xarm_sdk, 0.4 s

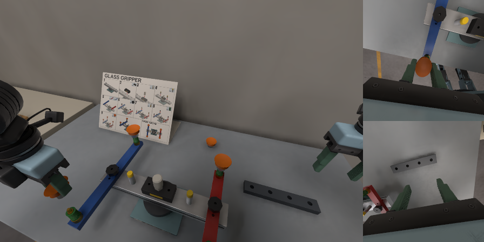R 400 -378 220, 0 1 -100, -33 -94 -1, 62. L 361 278 218, 1 0 -100, -31 -95 -1, 34. Base. Camera 187 0 536, 79 0 -61, 0 -100 0
right.set_servo_cartesian([400.0, -377.8, 220.0, -179.7, 0.0, -19.3])
right.set_gripper_position(482)
left.set_servo_cartesian([360.6, 278.0, 218.3, -179.7, -0.3, -18.3])
left.set_gripper_position(260)
base.move(0.0, 0.0, 0.0)

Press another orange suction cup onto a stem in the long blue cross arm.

right.set_servo_cartesian([400.2, -377.1, 219.9, -179.8, 0.0, -19.3])
left.set_servo_cartesian([346.1, 265.3, 213.7, -180.1, 0.1, -18.3])
left.set_gripper_position(226)
base.move(-0.1, 0.2, 0.0)
